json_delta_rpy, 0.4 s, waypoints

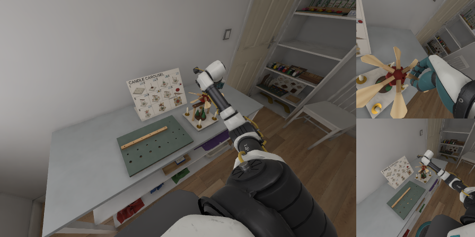R 465 -608 252, 1 -7 -100, 44 -89 6, 8, tips 15 34 124, 24 57 125, 7 57 125, -10 43 56, -22 42 51. Base. Head -36 45. Camera 72 -54 683, 56 -41 -72, -59 -81 1

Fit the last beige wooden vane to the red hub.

{"arm": {"position": {"x": -0.3, "y": 0.7, "z": -5.4}, "rotation": {"roll": -0.1, "pitch": 0.1, "yaw": 0.2}, "grip": 0.00, "thumb": {"thumb_x": 1.0, "thumb_y": 10.0, "thumb_z": -3.0}, "index": {"index_x": -1.9, "index_y": -6.0, "index_z": -1.8}, "middle": {"middle_x": -0.5, "middle_y": -5.7, "middle_z": -2.8}, "ring": {"ring_x": 0.1, "ring_y": -0.4, "ring_z": 0.1}, "little": {"little_x": 0.4, "little_y": -0.2, "little_z": 0.3}}, "base": {"forward": -0.2, "left": 0.2, "turn_left": 0.0}}
